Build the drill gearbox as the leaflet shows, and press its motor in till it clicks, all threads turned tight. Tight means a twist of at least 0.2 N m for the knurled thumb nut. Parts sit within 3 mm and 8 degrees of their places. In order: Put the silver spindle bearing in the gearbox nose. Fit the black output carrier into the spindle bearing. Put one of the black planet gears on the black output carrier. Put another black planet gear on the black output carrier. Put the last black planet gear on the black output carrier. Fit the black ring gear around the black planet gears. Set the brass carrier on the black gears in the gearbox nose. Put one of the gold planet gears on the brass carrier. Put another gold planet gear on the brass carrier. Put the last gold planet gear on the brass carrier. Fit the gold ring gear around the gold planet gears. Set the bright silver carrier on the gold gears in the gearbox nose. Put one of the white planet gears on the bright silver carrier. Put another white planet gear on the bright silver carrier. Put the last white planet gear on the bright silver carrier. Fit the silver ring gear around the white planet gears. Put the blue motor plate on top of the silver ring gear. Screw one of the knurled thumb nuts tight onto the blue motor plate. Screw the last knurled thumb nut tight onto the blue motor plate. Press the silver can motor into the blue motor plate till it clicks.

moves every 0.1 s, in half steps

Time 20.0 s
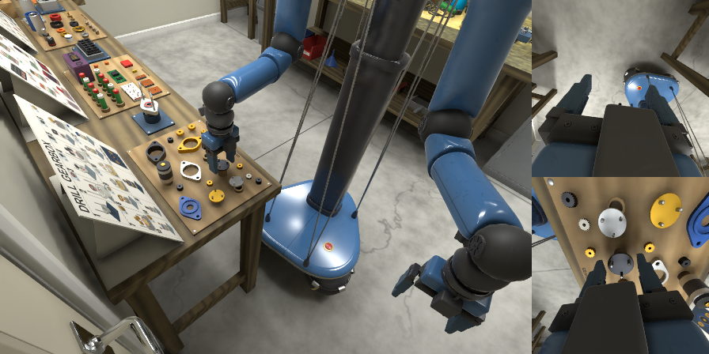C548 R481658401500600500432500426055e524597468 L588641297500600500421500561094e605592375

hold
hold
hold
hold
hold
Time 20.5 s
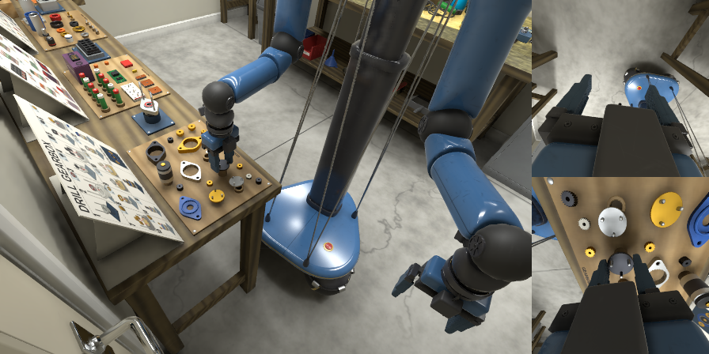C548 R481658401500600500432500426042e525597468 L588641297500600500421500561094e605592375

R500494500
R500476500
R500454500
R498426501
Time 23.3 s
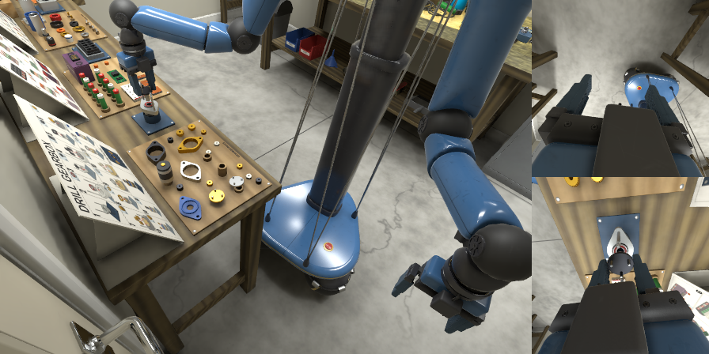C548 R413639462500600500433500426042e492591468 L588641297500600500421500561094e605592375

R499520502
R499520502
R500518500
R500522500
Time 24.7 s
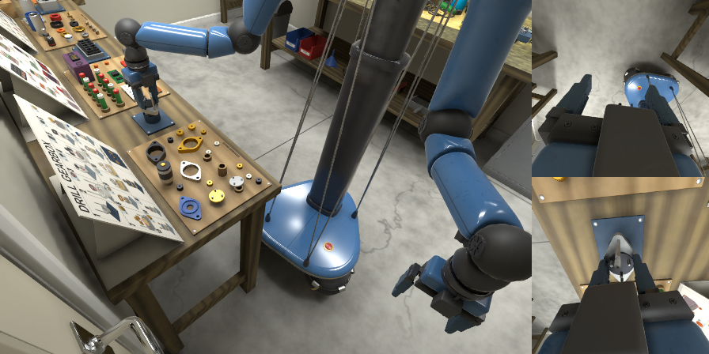C548 R413651462500600500433500426042e493591468 L588641297500600500421500561094e605592375

hold
hold
R500500500
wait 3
R500500500500500500510
R500500500500500500508
hold
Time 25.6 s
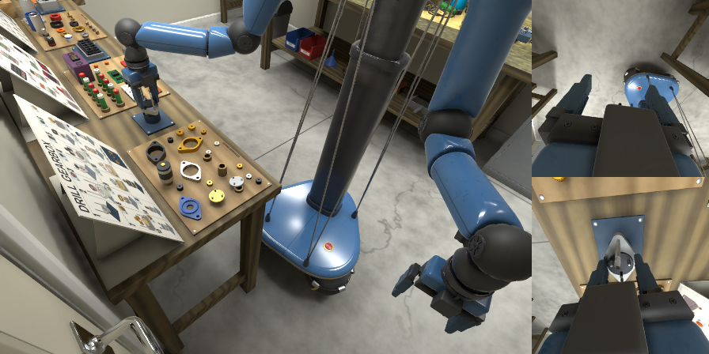C548 R413651462500600500433500426052e493591468 L588641297500600500421500561094e605592375

hold
hold
R500488500
R502470501
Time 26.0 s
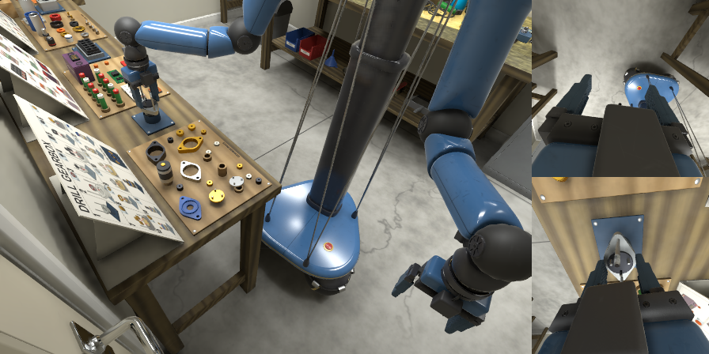C548 R413649462500600500433500426050e493591468 L588641297500600500421500561094e605592375

R502442501500502500500
R502414499500504500500
R512416483500520500500
R528440463501542498500
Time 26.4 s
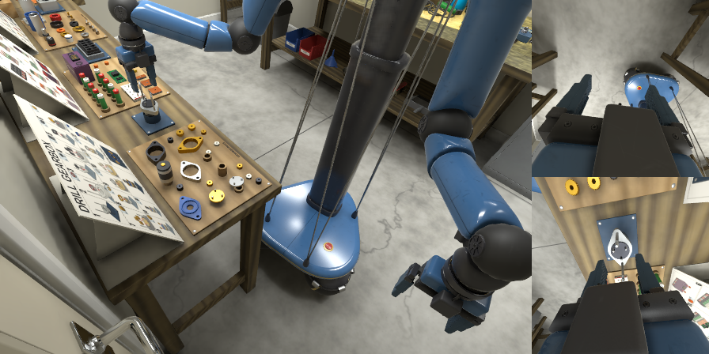C548 R415633459499600500424500435050e493591467 L588641298500600500421500561094e605592375

R544474445501564498500
R552504432500580500500
R557536430498584499500
R555560431498580499500
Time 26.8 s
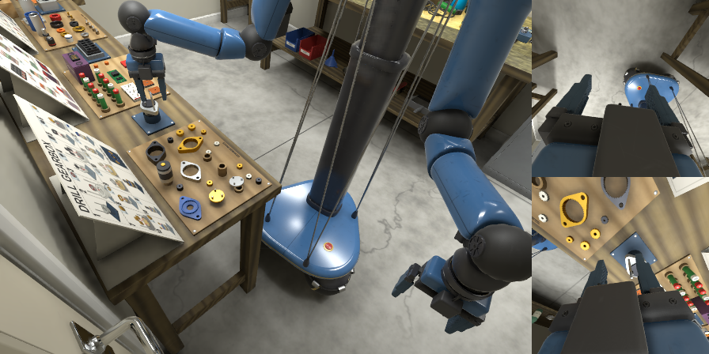C548 R427636444500600500401500488050e501594465 L588641297500600500421500561094e605592375

R548574439498572499500
R541582450498562499500
R528574465500544500500
R514556481500522500500
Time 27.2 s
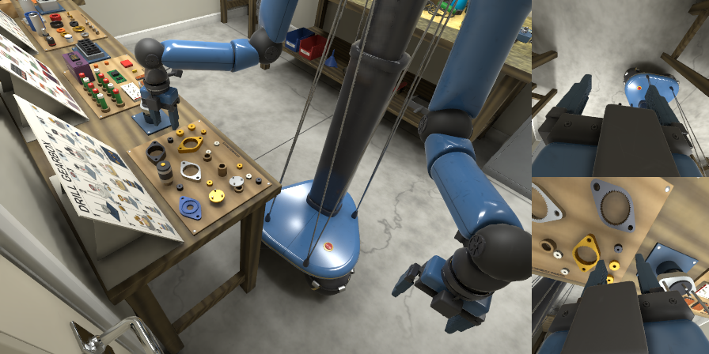C548 R434653435500600501404500528050e509595464 L588641297500600500421500561094e605592375

R504532493498508499500
R501512498
R499502502
R499500502500500500500
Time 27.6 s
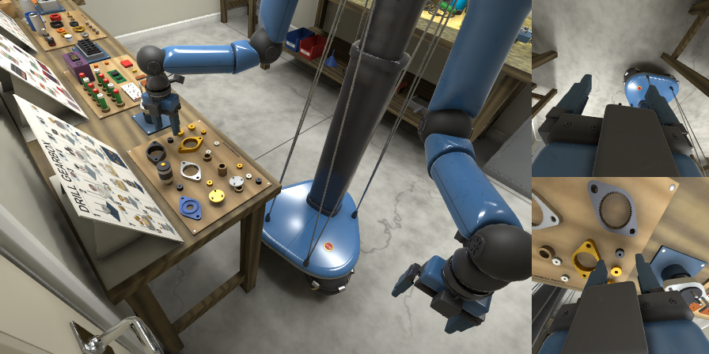C548 R435656434500600500405500530050e509595464 L588641297500600500421500561094e605592375

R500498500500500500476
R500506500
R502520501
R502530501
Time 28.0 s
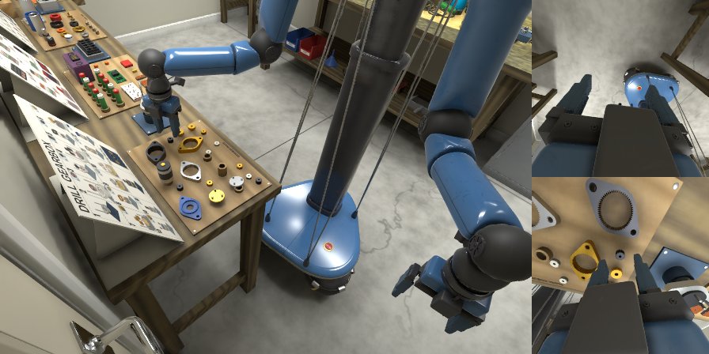C548 R435659434500600500405500530038e509595464 L588641297500600500421500561094e605592375

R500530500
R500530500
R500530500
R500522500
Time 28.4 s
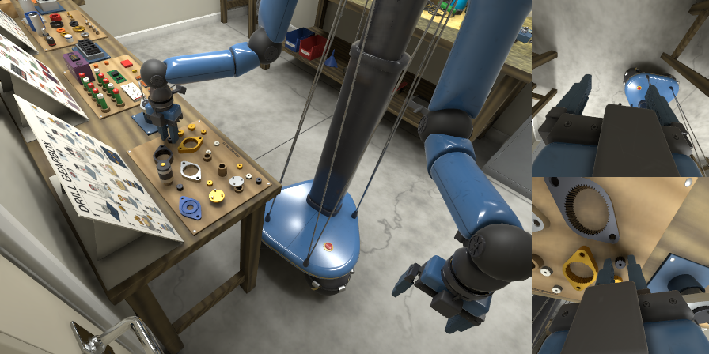C548 R435665434500600500405500530026e508595464 L588641297500600500421500561094e605592375

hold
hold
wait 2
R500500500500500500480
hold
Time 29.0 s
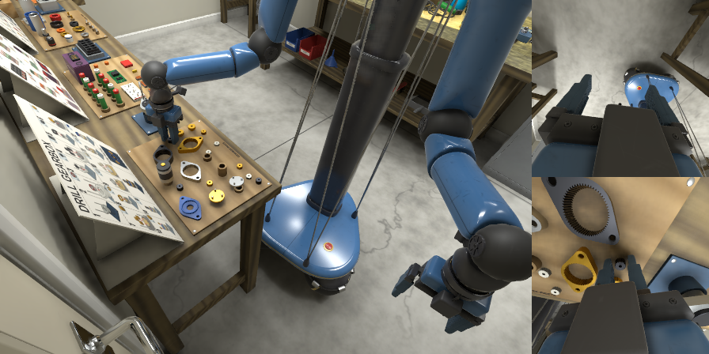C548 R435666434500600500405500530026e508595463 L588641297500600500421500561094e605592375

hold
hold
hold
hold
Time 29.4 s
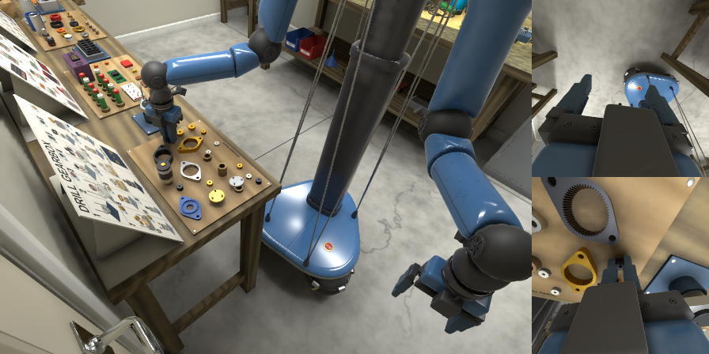C548 R435666434500600500405500530014e508595463 L588641297500600500421500561094e605592375

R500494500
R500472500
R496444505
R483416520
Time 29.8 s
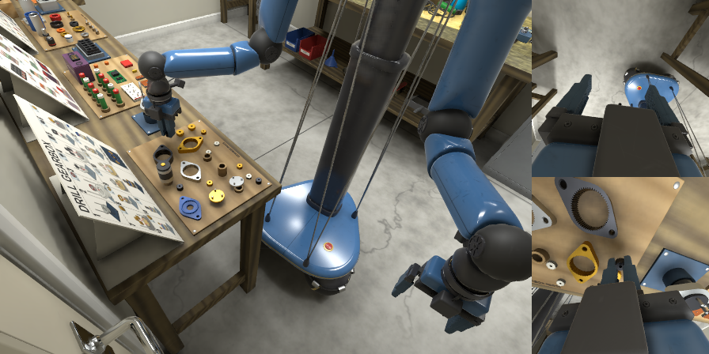C548 R434657435500600500405500530014e509595464 L588641297500600500421500561094e605592375

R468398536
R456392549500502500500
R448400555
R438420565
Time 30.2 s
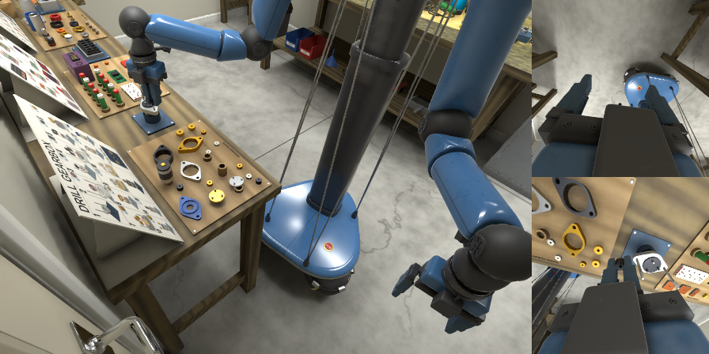C548 R423635446500600499405500531014e501594464 L588641297500600500421500561094e605592375

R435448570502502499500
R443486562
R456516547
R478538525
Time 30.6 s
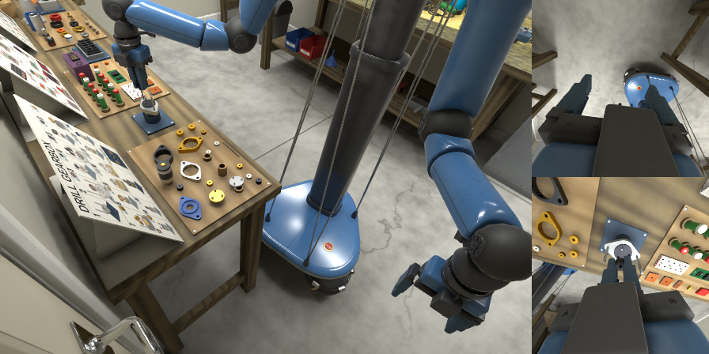C548 R412634458501600500405501531014e490590466 L588641298500600500421500561094e605592375

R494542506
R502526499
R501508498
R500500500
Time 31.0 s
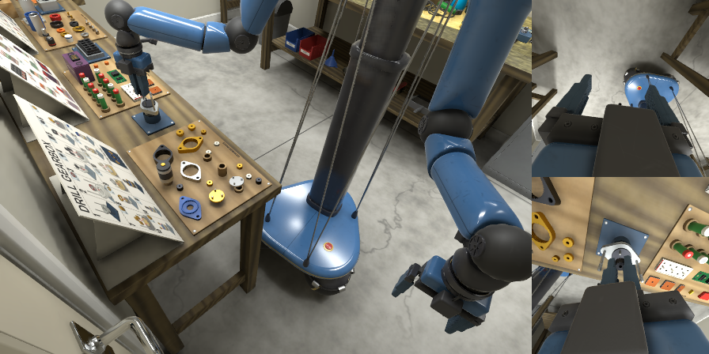C548 R412638458500600500405500531014e491590467 L588641297500600500421500561094e605592375

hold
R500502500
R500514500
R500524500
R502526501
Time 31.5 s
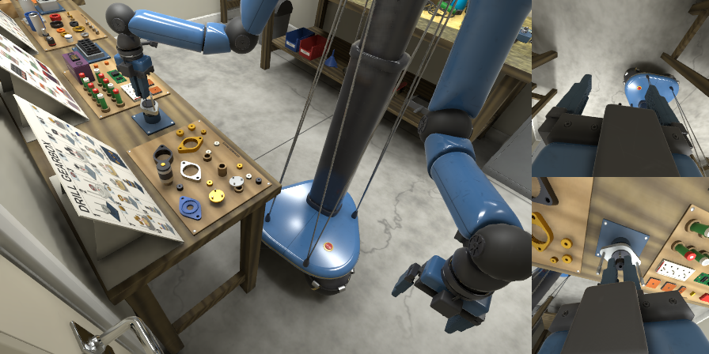C548 R412641458500600500405500531014e491590467 L588641297500600500421500561094e605592375

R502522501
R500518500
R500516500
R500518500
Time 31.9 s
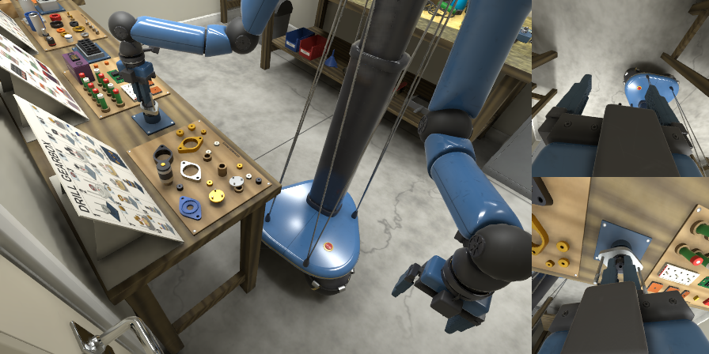C548 R412646458500600500405500532014e491590467 L588641297500600500421500561094e605592375

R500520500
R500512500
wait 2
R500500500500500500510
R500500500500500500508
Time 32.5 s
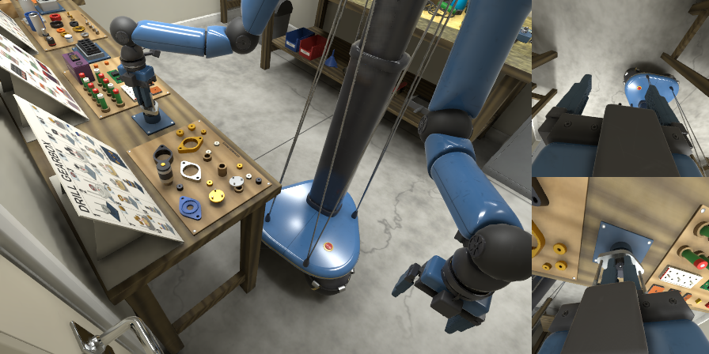C548 R412649458500600500405500532014e491590467 L588641297500600500421500561094e605592375

hold
hold
hold
hold
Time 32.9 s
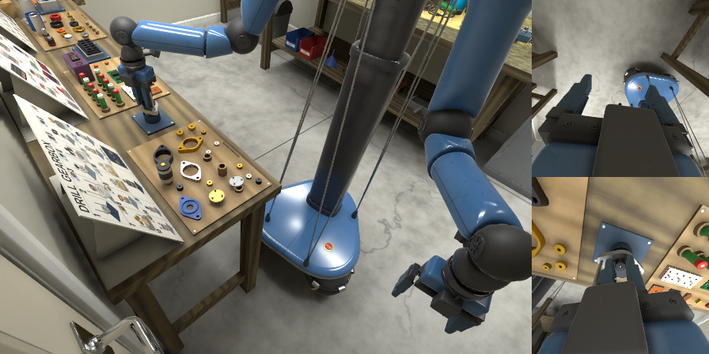C548 R412649458500600500405500531022e491590467 L588641297500600500421500561094e605592375

R502494501
R502474501
R500448500
R500422500
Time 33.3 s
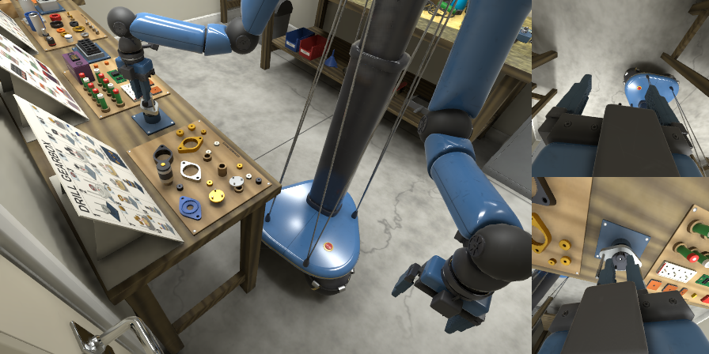C548 R412643458500600500405500532022e491590467 L588641297500600500421500561094e605592375

R505414489500506500500
R523440459500520500500
R541474427498534499500
R553500403498544499500
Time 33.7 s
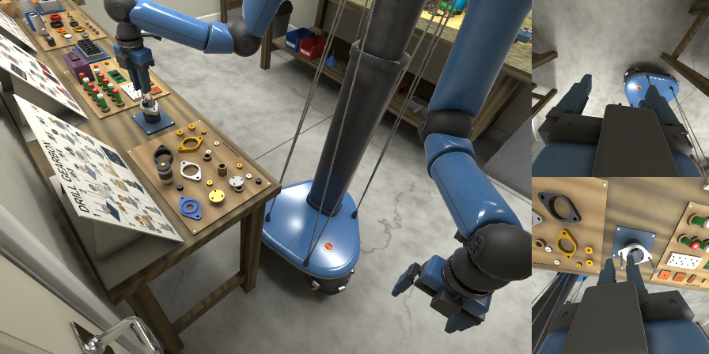C548 R417630450499600500411500545022e493591464 L588641298500600500421500561094e605592375

R558514392501550498500
R560520393501552498500
R560520393498550499500
R560520393498550499500
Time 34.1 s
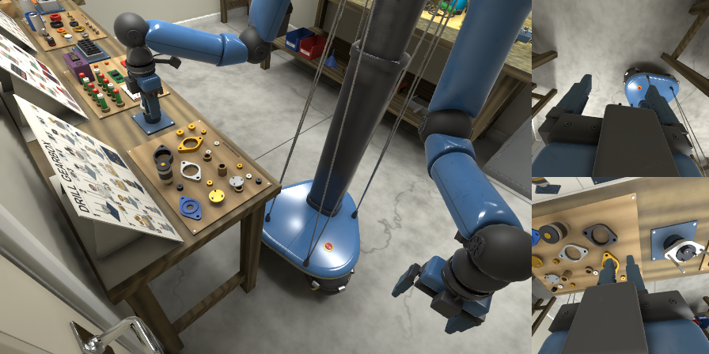C548 R432634423500600500438500579022e501593459 L588641297500600500421500561094e605592375

R560520393498552499500
R558518392498550499500
R559520390498550499500
R559524390500550500500
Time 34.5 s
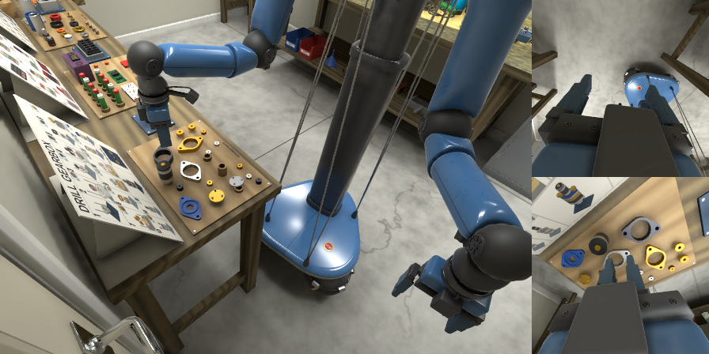C548 R445638399500600500473500596022e504593452 L588641297500600500421500561094e605592375

R554534399500546500500
R539550426498534499500
R523564459498522499500
R510564482
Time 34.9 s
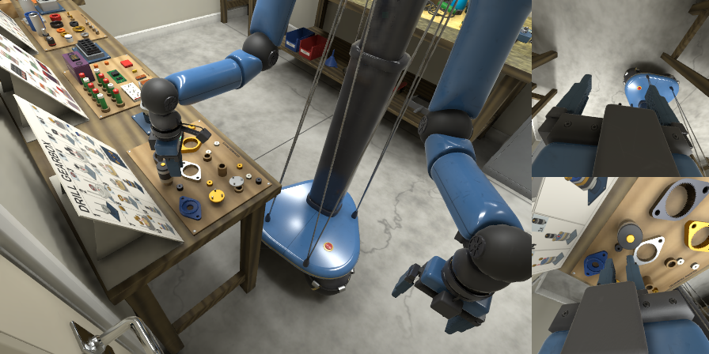C548 R452649385500600501495499600022e505591446 L588641297500600500421500561094e605592375

R501550496
R499526502
R500508500
hold
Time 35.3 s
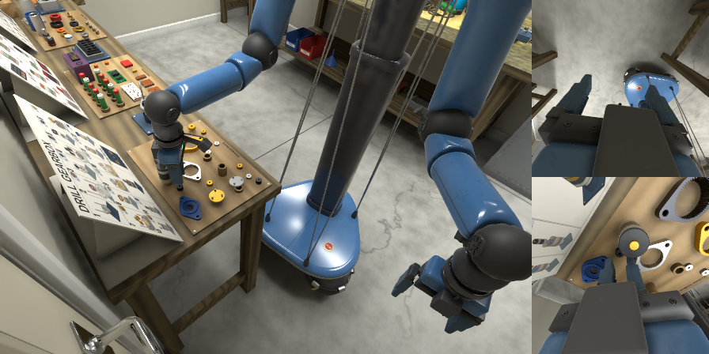C548 R453656385500600500496500600022e504591445 L588641297500600500421500561094e605592375

hold
R500512500500510500505
R500526500498518499500
R501532498498512499500
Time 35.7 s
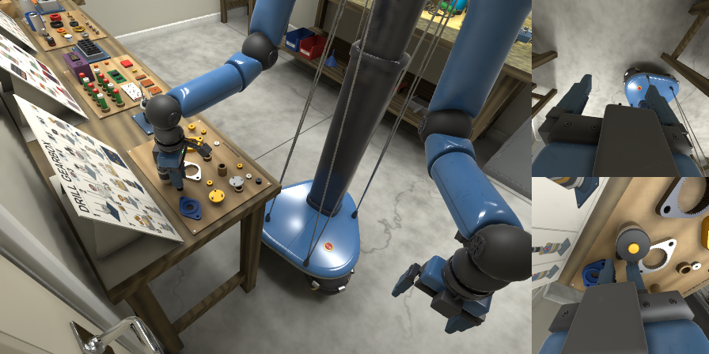C548 R453658384500600500502500600022e504591445 L588641297500600500421500561094e605592375

R502532501500504500500
R502530501
R500528500
R500516500
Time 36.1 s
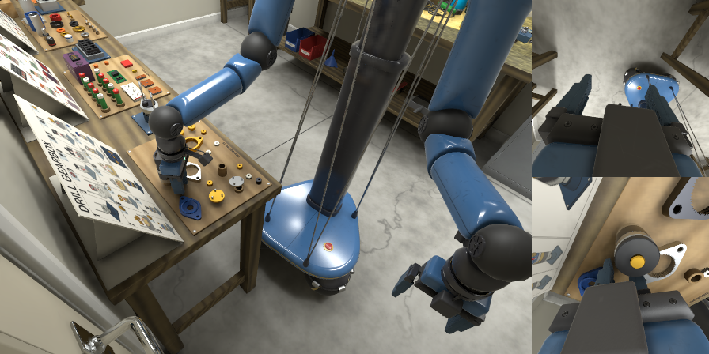C548 R453666384500600500504500600027e503590444 L588641297500600500421500561094e605592375

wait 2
R500500500500500500479
hold
R500498500
hold
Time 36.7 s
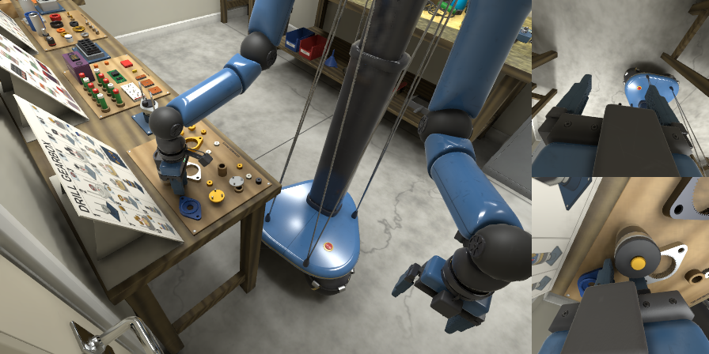C548 R453666384500600500504500600023e503590444 L588641297500600500421500561094e605592375

hold
hold
R500496500
R500476500
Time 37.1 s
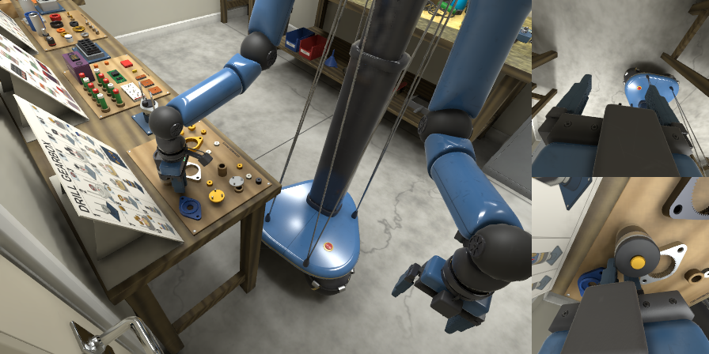C548 R453665384500600500504500600014e503590444 L588641297500600500421500561094e605592375

R500450500
R501418502
R498396506
R487408529500498500500
